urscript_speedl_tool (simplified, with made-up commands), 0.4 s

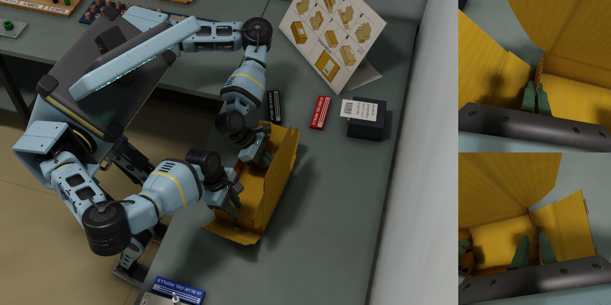R -40 1317 798, 38 92 -13, -41 4 -91, 20. L 78 1396 998, 63 73 -27, -39 -1 -92, 3. Base. Camera 2229, -4 80 60, 100 4 0

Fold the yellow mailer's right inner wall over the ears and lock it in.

right: speedl(in_tool([0.065, 0.191, -0.077, 0.26, -0.40, 0.11]), a=5)
right: rq_move(208)
left: speedl(in_tool([0.000, 0.000, 0.000, 0.00, 0.00, 0.00]), a=5)
left: rq_move(254)
set_base([0.000, 0.000, 0.000])
